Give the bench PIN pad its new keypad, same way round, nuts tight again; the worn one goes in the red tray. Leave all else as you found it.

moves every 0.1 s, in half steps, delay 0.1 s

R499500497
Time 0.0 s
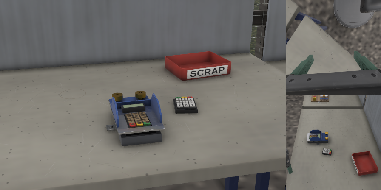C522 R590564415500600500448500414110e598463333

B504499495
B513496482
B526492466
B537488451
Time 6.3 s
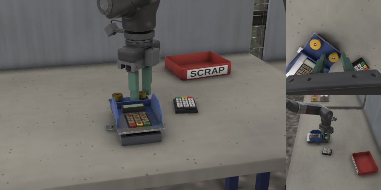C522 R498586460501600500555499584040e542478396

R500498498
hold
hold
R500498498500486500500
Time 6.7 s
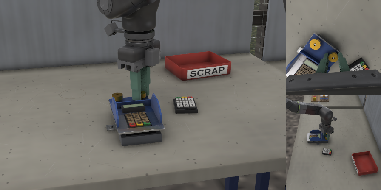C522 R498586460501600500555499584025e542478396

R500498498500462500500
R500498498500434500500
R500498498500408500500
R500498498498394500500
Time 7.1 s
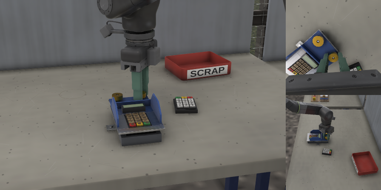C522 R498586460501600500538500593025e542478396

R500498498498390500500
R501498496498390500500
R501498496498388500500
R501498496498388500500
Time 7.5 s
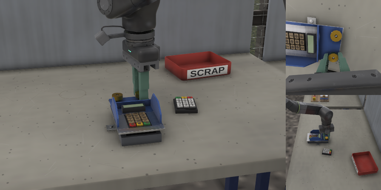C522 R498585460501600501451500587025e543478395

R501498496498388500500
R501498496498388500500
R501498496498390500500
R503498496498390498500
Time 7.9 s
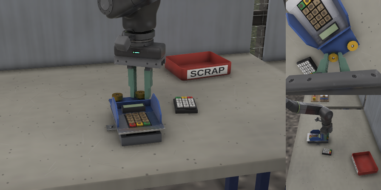C522 R498585461500600501402500521025e543478395

R503498494498388498500
R503498494498388498500
R503498494498388498500
R503498496498388498500
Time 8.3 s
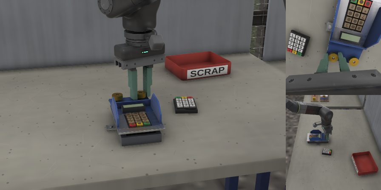C522 R498585460499600500419500441025e543478395

R503498496500388498500
R503498496500388498500
R505498497500390500500
R505498497500390500500
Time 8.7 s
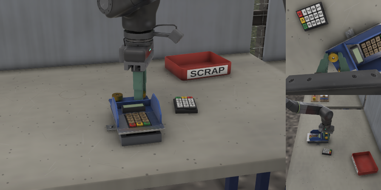C522 R497585460500600500491500400025e543478396

R505498497500388500500
R505498497500388500500
R504498499500388500500
R502498498500388500500
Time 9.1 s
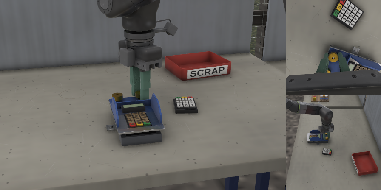C522 R498585460500600500568500427025e543478395

R502498498500388500500
R502498498500390500500
R502498498500392500500
R502498498500402500500
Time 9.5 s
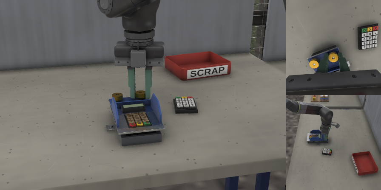C522 R498585460500600500600500492025e543478396

R502498498500420500500
R502498498500448500500
R502498498500478500500
hold
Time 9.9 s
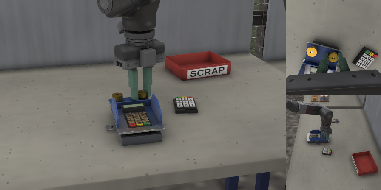C522 R498585460500600500582500558025e543478396

hold
R500498498500500500510
R500498498500500500509
hold
hold
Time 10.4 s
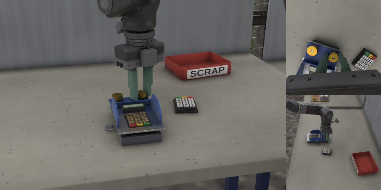C522 R498585460500600500580500559035e543478396

R502498500500504500500
R502498500500526500500
R502498498500552500500
R502498498500580500500
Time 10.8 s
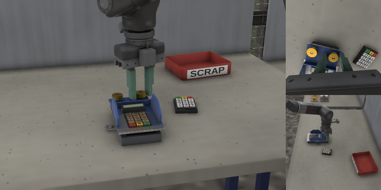C522 R498585460500600500588500548034e543478396

R502498498500600500500
R500500498502608500500
R500500498502610500500
R502498498500610500500
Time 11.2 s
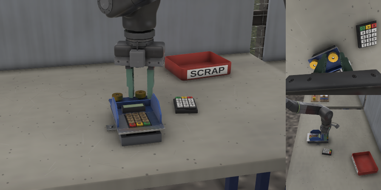C522 R498585460500600500599500486034e543478395

R502498500500612500500
R500498500500612500500
R500498498500610500500
R502498498500610500500
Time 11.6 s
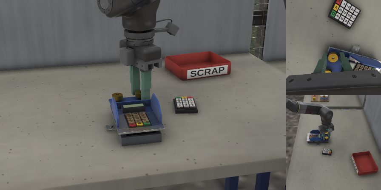C522 R498585460500600500546500411034e543478395

R502500498500610500500
R502500498500610500500
R500498498500612500500
R500498500500612500500
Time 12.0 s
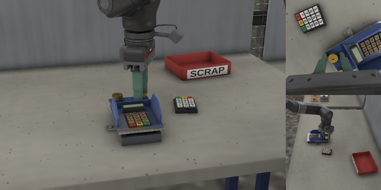C522 R498585460500600500465500406034e543478395

R502498500500610500500
R502500498500610500500
R502498498500610500500
R500498498500610500500
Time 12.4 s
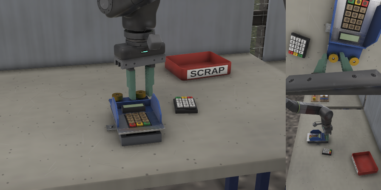C522 R498585460500600500407500463034e543478395

R502498498500612500500
R502500498500612500500
R502500500502610500500
R500498500502610500500
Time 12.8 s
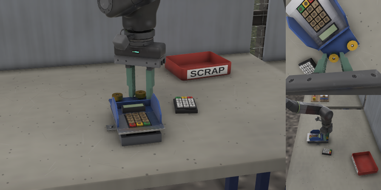C522 R498585460500600500411500545034e543478396

R500498498500610500500
R502498498500610500500
R502498498500608500500
R500498498500590500500
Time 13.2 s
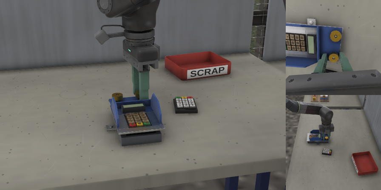C522 R498585460501600500473500596034e543478396

R500498498500568500500
R502500498502538500500
hold
hold
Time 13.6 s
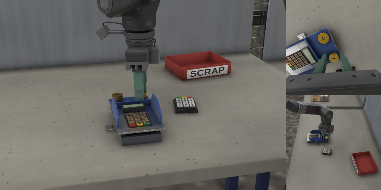C522 R498585460500600500515500599034e543478395

R500498500
R500498500500500500466
hold
hold
hold
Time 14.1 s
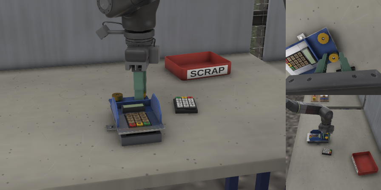C522 R498585460500600500515500599025e543478395

R503498496500494500500
R503498496500474500500
R503498496500448500500
R503498496498420500500
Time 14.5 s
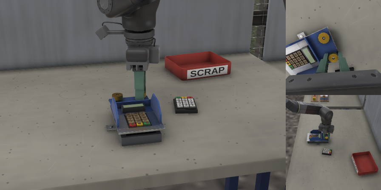C522 R498585460500600500507500600025e543478395

R503498496498398500500
R503498496498390500500
R503498496498388500500
R503498496498388500500
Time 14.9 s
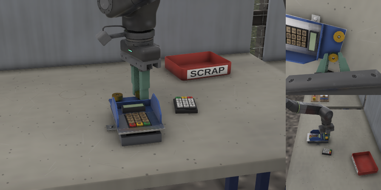C522 R498585460500600500441500581025e543478395

R503498496498388500500
R503498496498388500500
R503498496498388500500
R503498496500388500500
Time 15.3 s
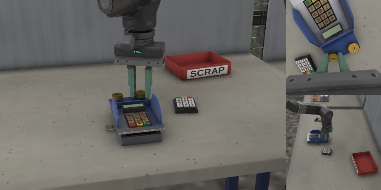C522 R498585460500600500401500510025e543478395

R503498496500388498500
R503498496500388498500
R503498496500388498500
R503498496500388498500
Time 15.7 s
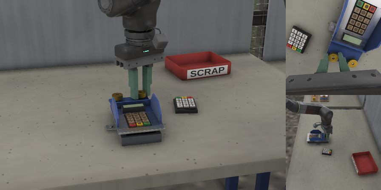C522 R498585460499600500426500433025e543478395

R503498496500388498500
R503498496500388498500
R503498496500388498500
R503498496500388500500
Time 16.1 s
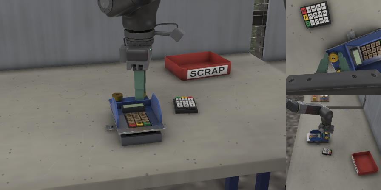C522 R498585460500600500500500400025e543478395

R503498496500388500500
R503498496500388500500
R503498496500388500500
R503498496500388500500
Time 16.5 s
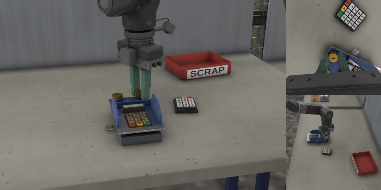C522 R498585460500600500575500434025e543478395

R502498498500388500500
R502498498500388500500
R502498498500392500500
R502498498500410500500
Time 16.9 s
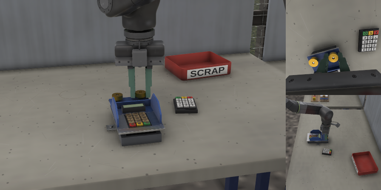C522 R498585460500600500599500512025e543478395

R503498496500432500500
R503498496500462500500
hold
hold
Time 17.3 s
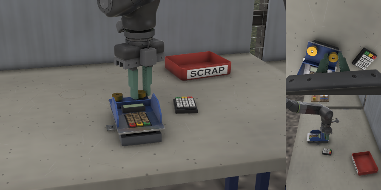C522 R498585460500600500581500559025e543478395

R502498498500500500510
R502498498500500500509
hold
hold
hold
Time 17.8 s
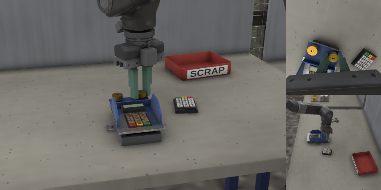C522 R498585460500600500580500560033e543478395

hold
R500498498500506500500
R500498498500526500500
R500498498500552500500
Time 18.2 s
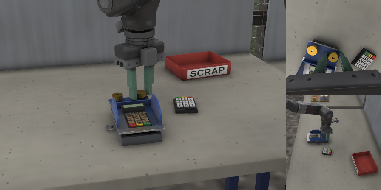C522 R498585460500600500581500559034e543478395

R502500498500580500500
R502500498500600500500
R502498500500608500500
R502498500500610500500
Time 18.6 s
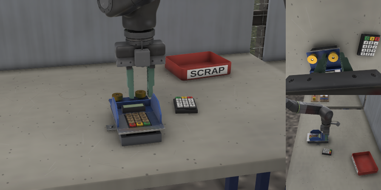C522 R498585460500600500600500507034e543478395

R500498498500612500500
R500498498500612500500
R502498498500610500500
R502500498500610500500
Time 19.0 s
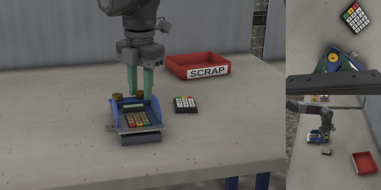C522 R498585460500600500571500430034e543478395

R500500498500610498500
R500498500500610498500
R502498500500612500500
R502498498500612500500
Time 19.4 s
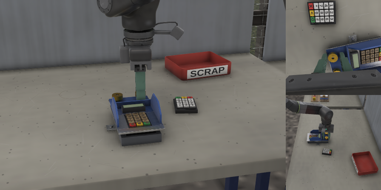C522 R498585460500600500507500400034e543478395

R502498498500610500500
R500500498500610500500
R502500498500612500500
R502498498500610500500
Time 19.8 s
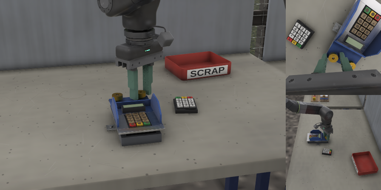C522 R498585460500600500423500436034e543478395

R502498498502610500500
R500498498500612500500
R500498500500610500500
R502498500500610500500
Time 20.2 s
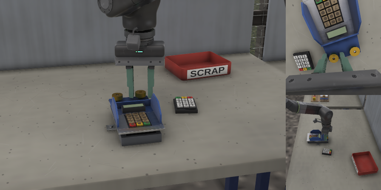C522 R498585460500600500401500515034e543478395

R502500498500612500500
R502500498500612500500
R500498498500610500500
R500498498500606500500
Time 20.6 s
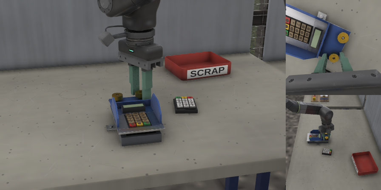C522 R498585460500600500445500584034e543478395

R500498498502590500500
R502498500502568500500
R502498500500536500500
R502500500500512500500
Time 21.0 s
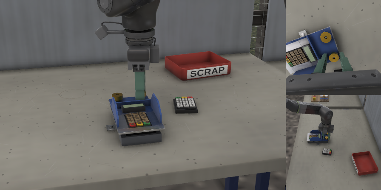C522 R498585460500600500504500600034e543478395

R500500498
hold
hold
hold
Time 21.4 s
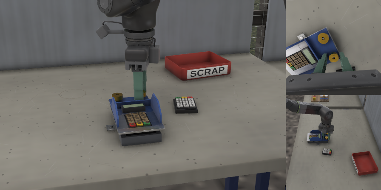C522 R498585460500600500515500599034e543478395

R502498498500500500466
hold
hold
hold
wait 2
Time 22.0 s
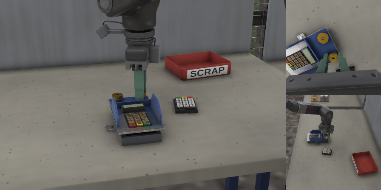C522 R498585460500600500515500599025e543478395

R500498498500486500500
R500498498500460500500
R500498498500432500500
R500498498498408500500
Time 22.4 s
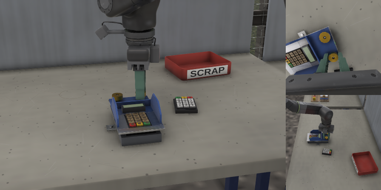C522 R498585460500600500501500600025e543478395

R501498496498394500500
R501498496500390500500
R501498496498390500500
R501498496498390500500
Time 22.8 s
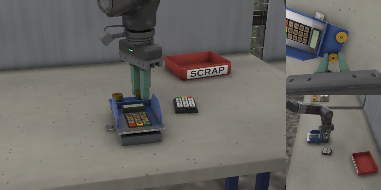C522 R498585460500600500432500574025e543478395

R503498496498390500500
R503498496498388500500
R503498496500388500500
R503498496500390500500
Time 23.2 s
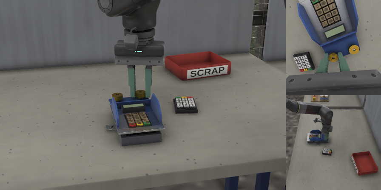C522 R498585460500600500400500499025e543478395

R503498496500390498500
R503498496500390498500
R503498496500388498500
R503498496500388498500
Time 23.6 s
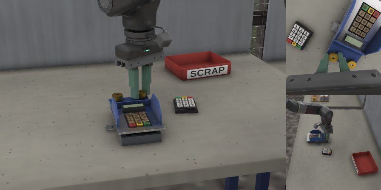C522 R498585460500600500434500425025e543478395

R503498496500390498500
R503498496500390498500
R503498496500390500500
R503498496500388500500
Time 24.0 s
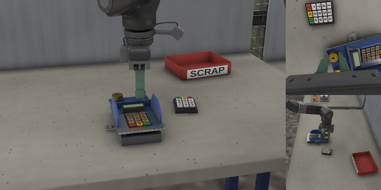C522 R498585460500600500501500400025e543478395

R503498496500388500500
R502498498500390500500
R502498498500390500500
R502498498500390500500
